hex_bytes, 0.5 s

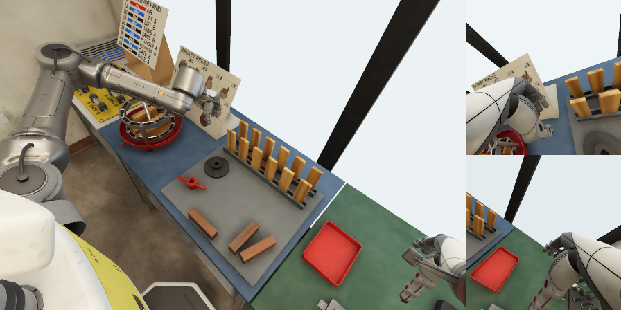R 377 477 111, 0 100 0, 71 0 70, 104, tips 9 -10 133, 25 112 135, 7 113 135, -11 113 131. L -62 581 670, 0 100 -4, -37 -4 -93, 35, tips 14 -25 134, 25 -76 136, 7 -77 135, -11 -43 71. Base. Camera 782, 3 77 64, 100 -3 0

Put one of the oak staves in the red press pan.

7FC802802800800800000800800800800800800800800800800800800B747549048557B5C12A8F800800800800800800800800800800800800800800800
